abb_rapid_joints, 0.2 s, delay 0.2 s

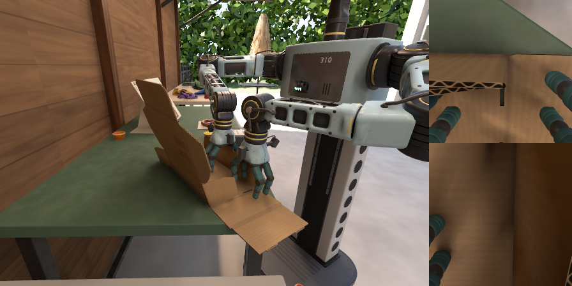R joints 90 39 -111 115 80 -71 -105, 394 -116 794, 1 0 -100, -100 -3 -1, 90, tips 18 -55 130, 19 51 132, -19 52 132, -19 -56 131. L joints 70 31 -85 107 73 -86 -13, 409 55 808, 0 -6 -100, -3 100 -6, 76, tips 19 46 131, 19 -46 131, -19 -46 131, -19 46 131. Torso joints 637. Base. Camera 760 442 1122, -48 -80 -35, -86 51 1
T_ROB_R: MoveAbsJ [90.2,39.4,-110.7,114.9,80.4,-71.1,-104.7], vmax, fine, tool0;
T_ROB_R: g_MoveTo 89.8;
T_ROB_R: Set_thumb [18.4,-55.3,130.4];
T_ROB_R: Set_index [18.6,50.6,131.6];
T_ROB_R: Set_middle [-18.6,52.4,131.6];
T_ROB_R: Set_ring [-18.6,-55.6,130.6];
T_ROB_L: MoveAbsJ [69.5,31.1,-85.1,106.7,72.6,-86.4,-13.1], vmax, fine, tool0;
T_ROB_L: g_MoveTo 75.5;
T_ROB_L: Set_thumb [18.6,45.9,131.4];
T_ROB_L: Set_index [18.6,-45.8,130.6];
T_ROB_L: Set_middle [-18.6,-45.6,130.7];
T_ROB_L: Set_ring [-18.6,45.5,131.0];
Set_torso [636.8];
Set_base [0.0,0.0,0.0];

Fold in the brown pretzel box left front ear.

T_ROB_R: MoveAbsJ [89.1,39.0,-111.3,113.6,80.6,-70.4,-105.5], vmax, fine, tool0;
T_ROB_R: g_MoveTo 91.0;
T_ROB_R: Set_thumb [18.4,-53.9,130.9];
T_ROB_R: Set_index [18.6,53.3,131.7];
T_ROB_R: Set_middle [-18.6,52.9,131.7];
T_ROB_R: Set_ring [-18.6,-52.8,131.7];
T_ROB_L: MoveAbsJ [69.5,30.7,-85.1,106.7,72.7,-86.5,-12.8], vmax, fine, tool0;
T_ROB_L: g_MoveTo 77.1;
T_ROB_L: Set_thumb [18.5,45.7,130.6];
T_ROB_L: Set_index [18.6,-47.6,130.6];
T_ROB_L: Set_middle [-18.6,-46.5,130.6];
T_ROB_L: Set_ring [-18.6,45.8,131.0];
Set_torso [635.9];
